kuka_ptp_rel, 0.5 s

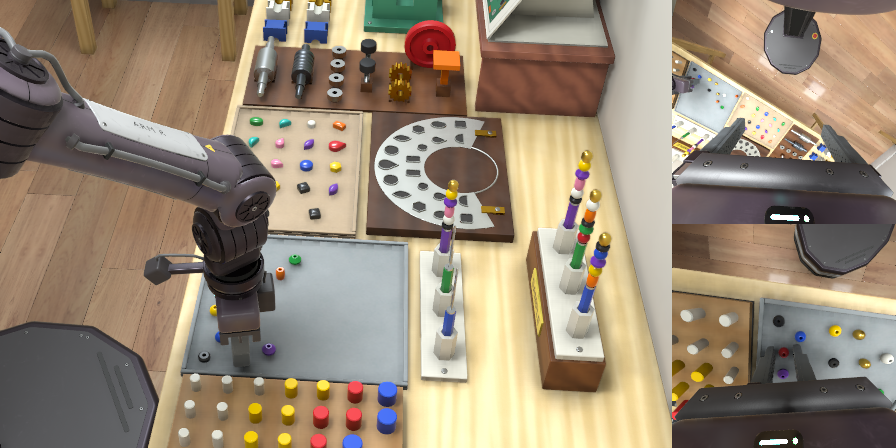R joints 72 89 -114 102 -49 -9 117, 302 -470 13, 0 0 -100, 28 96 0, 25. L joints 155 7 -109 116 -46 53 -150, 304 -52 413, 0 0 -100, 0 100 0, 110. Torso joints 856. Base. Camera 85 -1170 922, 32 65 -69, 90 -43 2

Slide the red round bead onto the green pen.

R: PTP_REL {A1 -0.03, A2 0.01, A3 0.01, A4 -0.01, A5 -0.03, A6 0.10, A7 -0.03}
R: GRIP(10.4)
